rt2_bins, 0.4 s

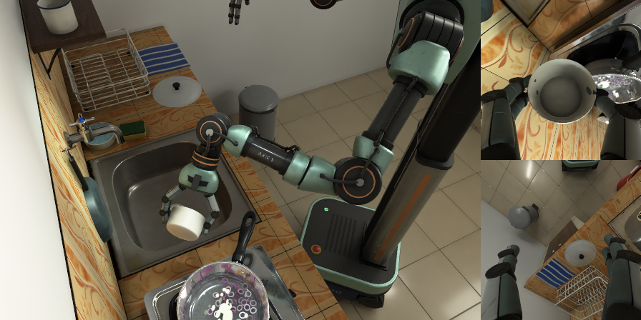R 657 -236 1163, 0 0 -100, 0 100 0, 126, tips 0 -75 146, 12 74 147, -12 74 147. L 482 625 1098, 11 59 -80, -98 -6 -18, 76, tips 0 49 146, 12 -46 147, -12 -44 147. Camera 208 1015 1866, 22 -61 -76, -94 -34 0

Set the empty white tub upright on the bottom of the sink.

0 128 128 128 128 128 128 0 128 128 128 128 128 128 128 128 128 162 95 116 80 101 147 130 128 128 128 128 128 128 128 128 128
